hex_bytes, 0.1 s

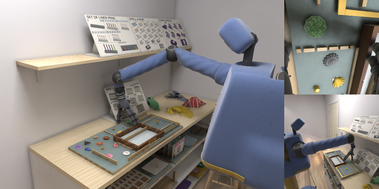R -90 723 1575, 24 95 -18, 75 -30 -59, 152, tips 0 -92 177, 15 90 178, -15 90 178. Base. Camera 772, 1 30 95, 100 -3 0

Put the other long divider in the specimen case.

79E7F57FD800800800000800800800800800800800800800800800800
